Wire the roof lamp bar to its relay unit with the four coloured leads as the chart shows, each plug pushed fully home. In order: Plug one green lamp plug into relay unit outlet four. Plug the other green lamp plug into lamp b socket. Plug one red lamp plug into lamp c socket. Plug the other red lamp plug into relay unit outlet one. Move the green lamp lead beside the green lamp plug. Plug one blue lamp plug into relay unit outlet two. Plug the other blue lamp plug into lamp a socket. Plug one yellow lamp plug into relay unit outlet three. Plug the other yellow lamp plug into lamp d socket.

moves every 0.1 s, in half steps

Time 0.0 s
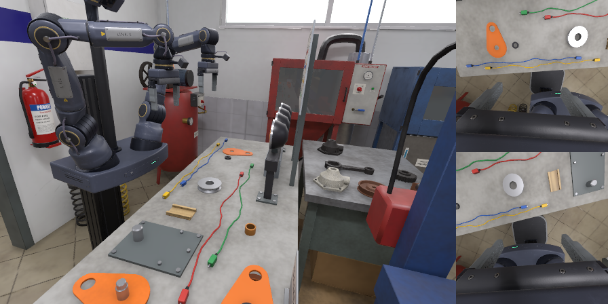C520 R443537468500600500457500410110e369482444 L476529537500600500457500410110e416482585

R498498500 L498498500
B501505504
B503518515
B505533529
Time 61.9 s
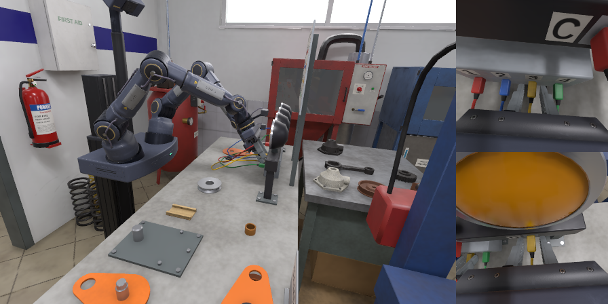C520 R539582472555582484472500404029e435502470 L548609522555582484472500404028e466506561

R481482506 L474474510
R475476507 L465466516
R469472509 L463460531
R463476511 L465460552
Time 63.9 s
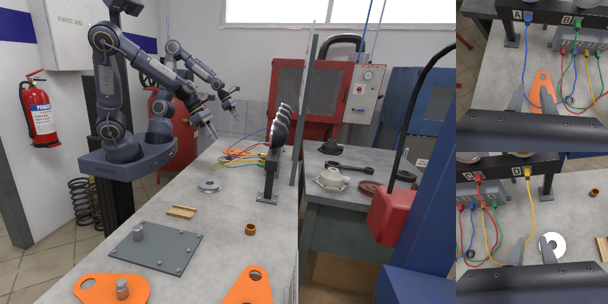C520 R489572487555582484472500404029e395481471 L518573589555582484472500404028e422483615

hold
hold
R498498501
hold
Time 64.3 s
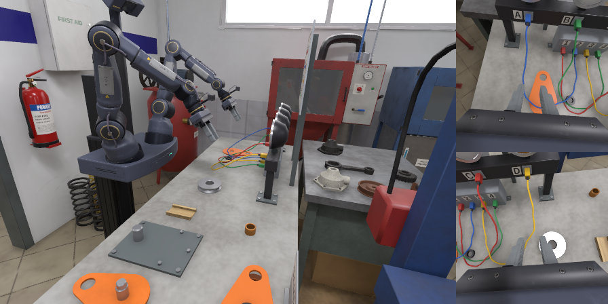C520 R489572487555582484472500404029e395481471 L519573589555582484472500404028e422483615

hold
hold
hold
hold
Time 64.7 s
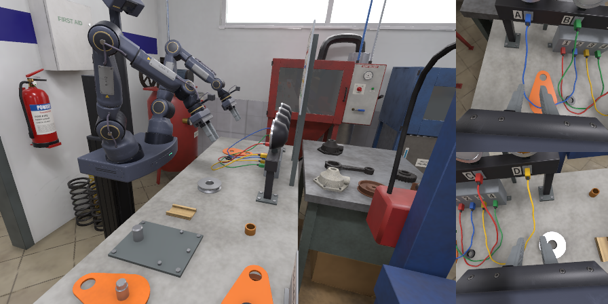C520 R489572487555582484472500404029e395481471 L519573589555582484472500404028e422483615

done
